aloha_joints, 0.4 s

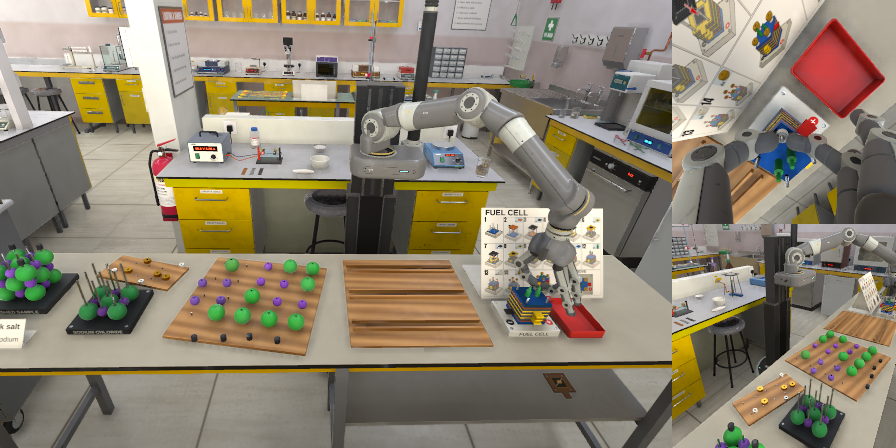R joints -49 65 -26 58 7 73 -37, 640 435 108, 0 2 -100, 76 65 1, 9, tips 0 -19 159, 30 95 176, 0 13 160, -30 103 174. Torso joints 874. Base. Camera 1493 -155 775, -87 0 -49, -2 100 3
[-0.853, 1.142, -0.452, 1.006, 0.130, 1.265, -0.638, 0.06, 0.000, -0.019, 0.159, 0.030, 0.095, 0.176, 0.000, 0.013, 0.160, -0.030, 0.103, 0.174, 0.874, 0.000, 0.000, 0.000]

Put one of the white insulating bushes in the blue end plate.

[-0.860, 1.098, -0.465, 0.991, 0.079, 1.344, -0.648, 0.18, 0.000, -0.027, 0.159, 0.030, 0.110, 0.167, 0.000, 0.024, 0.160, -0.030, 0.114, 0.167, 0.874, 0.000, 0.000, 0.000]
